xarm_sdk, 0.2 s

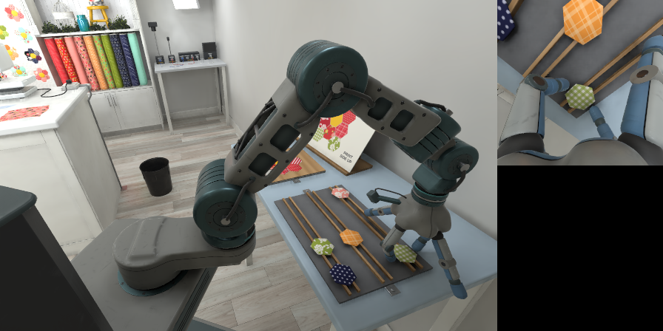R 283 -530 21, 0 0 -100, 62 -79 0, 59, tips 0 -39 158, 124 0 138, 0 39 158, -124 0 138. Base. Camera -216 -325 526, 80 29 -52, 31 -95 -4
arm.set_servo_cartesian([283.3, -529.6, 21.1, -179.9, -0.2, 38.2])
arm.set_gripper_position(313)
arm.move_thumb(0.0, -39.3, 157.6)
arm.move_index(124.0, 0.0, 138.2)
arm.move_middle(0.0, 38.8, 157.5)
arm.move_ring(-124.0, 0.0, 138.2)
base.move(0.0, 0.0, 0.0)

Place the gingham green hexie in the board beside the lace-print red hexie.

arm.set_servo_cartesian([283.3, -529.7, 20.0, -180.0, -0.2, 38.3])
arm.move_thumb(0.0, -39.3, 157.5)
arm.move_index(124.2, 0.0, 137.9)
arm.move_middle(0.0, 38.9, 157.5)
arm.move_ring(-124.2, 0.0, 137.9)
